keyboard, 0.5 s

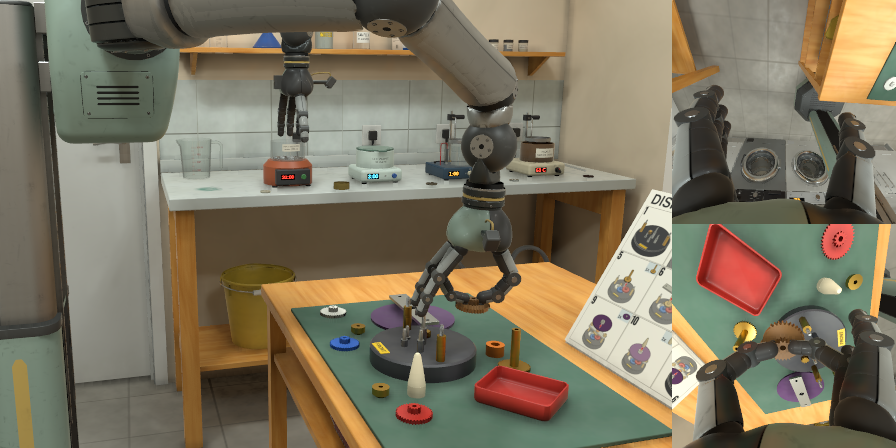R 201 340 987, -5 100 -1, -100 -6 -6, 9, tips 0 -15 128, 23 78 145, 0 12 130, -23 79 145. L -91 155 1670, 0 100 0, 28 0 -96, 126, tips 0 76 145, 23 -74 147, 0 -74 147, -23 -74 147. Base. Camera 1320, 0 22 98, 100 -1 0

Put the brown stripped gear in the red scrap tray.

R> d46 f50 s56 e7 x9
